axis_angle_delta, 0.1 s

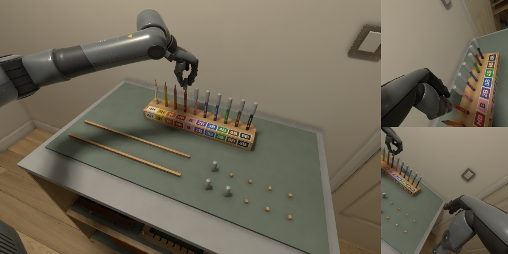R 565 -279 332, 0 1 -100, 92 38 0, 96, tips 17 -13 122, 29 106 123, 6 107 125, -18 107 121. L 673 280 196, 5 4 -100, -96 26 -4, 11, tips 17 -32 124, 24 -58 126, 6 -61 125, -13 -42 60. Base. Camera 209 -131 562, 56 46 -69, 66 -75 4

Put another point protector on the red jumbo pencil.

right position: 0.0 0.0 0.0
left position: -1.5 -1.3 1.6; rotation: 0.62 0.78 -0.08 0.1; gripper: 2.3; thumb: 0.0 0.8 0.0; index: 0.1 -1.1 0.0; middle: 0.0 -0.9 0.0; ring: 0.0 0.0 0.2
base: 0.0 0.0 0.0
